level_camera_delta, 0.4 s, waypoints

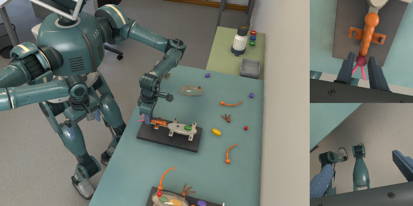R -260 847 717, -1 100 -1, -66 -1 -75, 110. L -21 937 841, -1 100 0, -29 0 -96, 26. Base. Camera 1014, 0 71 71, 100 -1 0

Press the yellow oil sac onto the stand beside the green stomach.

R500500500501500499500 L512464508501500501500 B500500500
